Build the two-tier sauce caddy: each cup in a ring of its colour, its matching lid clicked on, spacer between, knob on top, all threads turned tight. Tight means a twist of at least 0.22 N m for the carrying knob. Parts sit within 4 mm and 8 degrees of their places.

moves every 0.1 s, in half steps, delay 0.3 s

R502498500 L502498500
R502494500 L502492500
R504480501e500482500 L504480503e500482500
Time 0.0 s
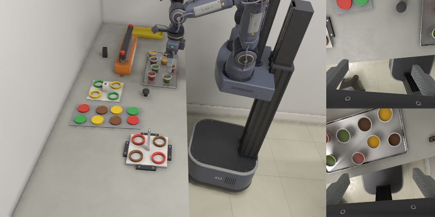C540 R533682635500600500524500597110e598592664 L526675529500600500524500597110e599588531

R504464503e500464500 L504464503e498464500
R502460502e498458500 L502460502e496456501
R502470500e496468499 L502468500e496466501
R502482500e498482500 L502482502e498482500
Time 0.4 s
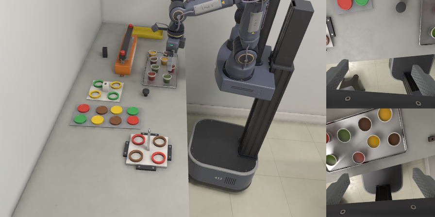C540 R533679635500600500524500597110e599591664 L526672529500600500524500597110e599587531

hold
hold
hold
hold
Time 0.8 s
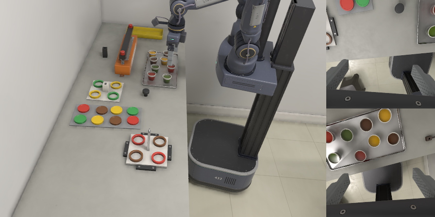C540 R533674635500600500524500597110e598584663 L526667529500600500524500597110e599580531

hold
B502503502
B505510507
B509518513
B514527519
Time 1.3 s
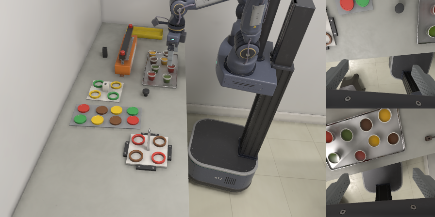C540 R533674635500600500524500597110e598584663 L526667529500600500524500597110e599580531

B518535524
B521542528
B524547532
B526552536
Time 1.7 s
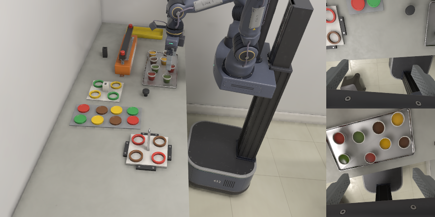C540 R525674623500600500519500598110e591584656 L523667517500600500519500598110e596580524

B528558541
B529561542
B531563543
B531563543
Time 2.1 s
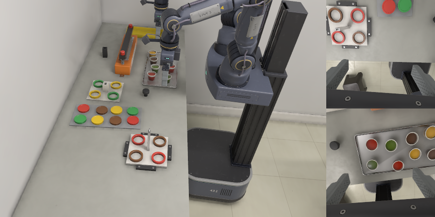C540 R509674593500600500509500600110e572584634 L517667487500600500509500600110e590580503

B531563544
B529561542
B529560542
B527555538
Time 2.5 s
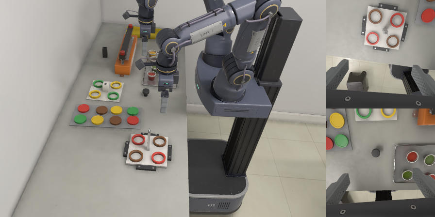C540 R493674552500600500497500600110e551584602 L515667449500600500496500600110e585580474

B525550535
B523545531
B519537526
B515530521
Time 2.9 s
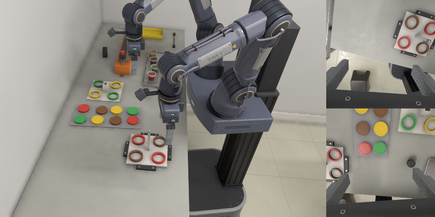C540 R483674514500600501485500599110e535584569 L517667413500600500484500599110e584580447

B511522515
B507514510
hold
hold
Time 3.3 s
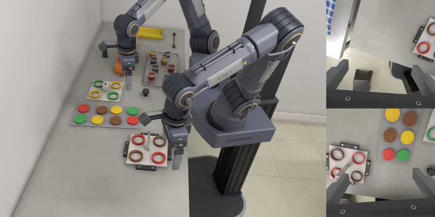C540 R479674489500600501477499597110e526584546 L521667392500600500477500597110e585580428

hold
R506508521500500500460 B500500500
R511518541500500500460
R518528570500500500460
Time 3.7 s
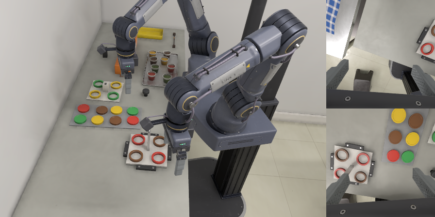C540 R479674486500600500476500597110e524584542 L522667389500600500476500597110e586580424

R524536592
R525538600
R525540602500500500465
R525540602
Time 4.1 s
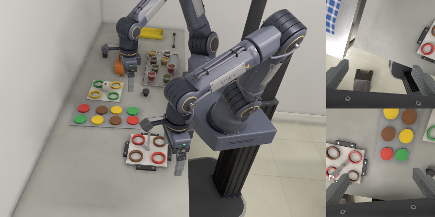C540 R482679496500600501476500597104e526582547 L522667388500600500476500597110e585580424

R527542602
R527540602
R525540600
R527540602
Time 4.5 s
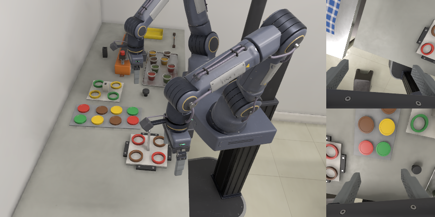C540 R487688518500600500476500597063e531580558 L522667389500600500476500597110e585580424

R527542602
R527542602
R525540600
R525540600
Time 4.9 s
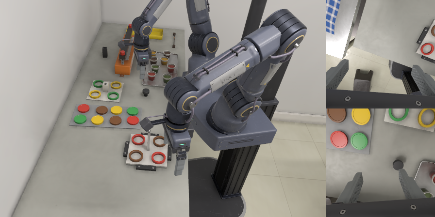C540 R492697539500600500476500597062e535580568 L522667389500600500476500597110e585580424

R525540602
R527542602
R525540598
R525538598
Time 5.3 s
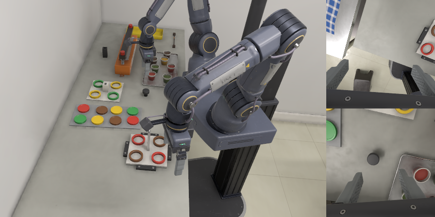C540 R497706560500600500476500597062e537581574 L522667389500600500476500597110e585580424

R524536594
R521530577
R515522553
R507510528
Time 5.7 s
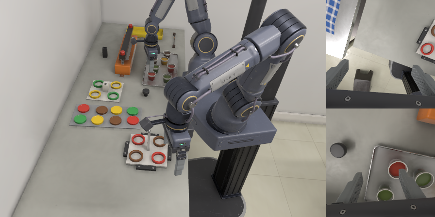C540 R502714581501600500476500597062e534583579 L521667389500600500476500597110e585580424

R504502511
hold
hold
hold
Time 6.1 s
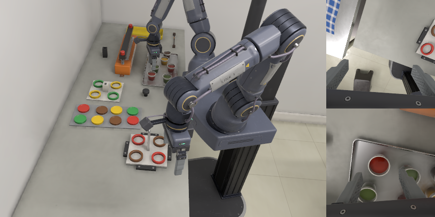C540 R505718591500600500476500597062e531586584 L521667389500600500476500597110e585580424

hold
hold
R502498498
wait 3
R502516498
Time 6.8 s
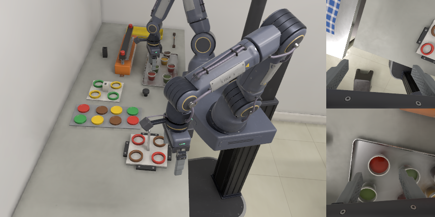C540 R505718591500600500476500597062e531586584 L521667389500600500476500597110e585580424

R502536498498500502500
R503552496
R503554496
R503548496
R502536498
